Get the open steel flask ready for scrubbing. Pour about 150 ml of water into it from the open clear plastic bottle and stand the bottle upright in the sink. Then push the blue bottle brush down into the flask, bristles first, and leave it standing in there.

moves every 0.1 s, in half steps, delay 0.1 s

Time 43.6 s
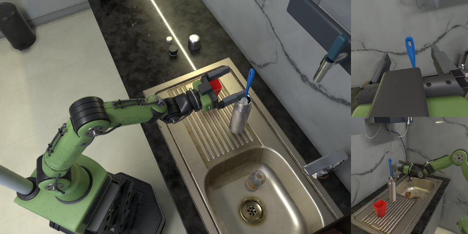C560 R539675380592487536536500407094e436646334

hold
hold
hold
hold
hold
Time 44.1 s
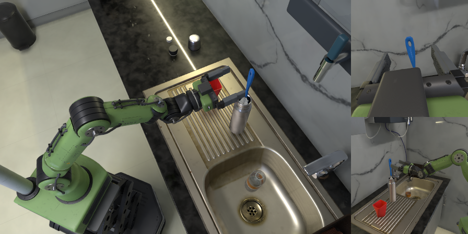C560 R539675380592487536536500407094e436646334

done
